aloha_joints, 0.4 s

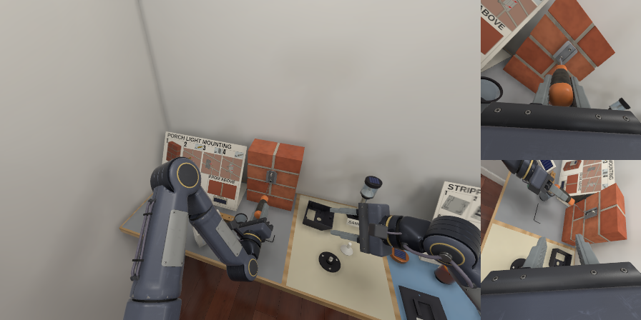R joints 55 78 115 115 100 -70 -60, 467 -101 285, 42 70 -58, 68 19 71, 48. L joints 7 59 17 126 2 -95 5, 547 119 164, 100 1 0, 1 -77 64, 29. Torso joints 517. Base. Camera 55 28 747, 76 27 -59, 33 -94 0
[0.119, 1.027, 0.298, 2.205, 0.043, -1.659, 0.092, 0.26, 0.967, 1.366, 2.001, 2.005, 1.752, -1.224, -1.039, 0.43, 0.517, 0.000, 0.000, 0.000]

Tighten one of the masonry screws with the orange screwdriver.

[-0.147, 0.981, 0.004, 2.200, 0.147, -1.609, -0.560, 0.00, 0.967, 1.367, 2.001, 2.004, 1.752, -1.224, -1.041, 0.43, 0.517, 0.000, 0.000, 0.000]
